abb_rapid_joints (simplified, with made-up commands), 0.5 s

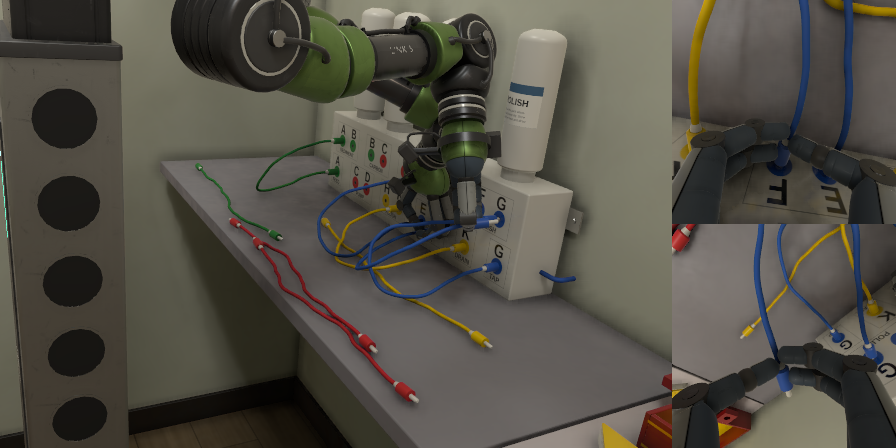R joints -16 -14 108 -28 -110 -40, 379 -196 148, 27 2 -96, 57 81 17, 3, tips 0 -13 129, 12 3 131, -12 11 131. L joints -34 19 49 -32 -92 -40, 481 34 37, 12 1 -99, -13 99 -1, 2, tips 0 12 128, 12 -3 130, -12 -12 130. Torso joints 821. Base. Camera -192 -847 436, 46 82 -34, 88 -46 9
T_ROB_R: MoveAbsJ [-15.7,-14.1,108.0,-28.2,-110.2,-39.9], v10, fine, tool0;
T_ROB_R: g_MoveTo 2.8;
T_ROB_R: Set_thumb [0.0,-12.9,129.2];
T_ROB_R: Set_index [11.5,3.4,130.7];
T_ROB_R: Set_middle [-11.5,10.6,130.6];
T_ROB_L: MoveAbsJ [-33.9,19.2,49.0,-32.4,-92.4,-40.3], v10, fine, tool0;
T_ROB_L: g_MoveTo 2.4;
T_ROB_L: Set_thumb [0.0,12.0,127.8];
T_ROB_L: Set_index [11.5,-3.3,130.2];
T_ROB_L: Set_middle [-11.5,-11.7,130.2];
Set_torso [821.4];
Set_base [0.0,0.0,0.0];

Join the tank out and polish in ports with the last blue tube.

T_ROB_R: MoveAbsJ [-15.7,-13.8,107.6,-28.2,-110.3,-40.0], v10, fine, tool0;
T_ROB_R: g_MoveTo 0.0;
T_ROB_R: Set_thumb [0.0,-6.7,125.2];
T_ROB_R: Set_index [11.5,-1.5,127.7];
T_ROB_R: Set_middle [-11.5,6.7,128.3];
T_ROB_L: MoveAbsJ [-32.8,22.1,44.8,-33.7,-89.8,-41.9], v40, fine, tool0;
T_ROB_L: g_MoveTo 0.0;
T_ROB_L: Set_thumb [0.0,0.9,121.0];
T_ROB_L: Set_index [11.5,6.1,124.2];
T_ROB_L: Set_middle [-11.5,-2.2,125.1];
Set_base [-0.3,-0.1,0.0];
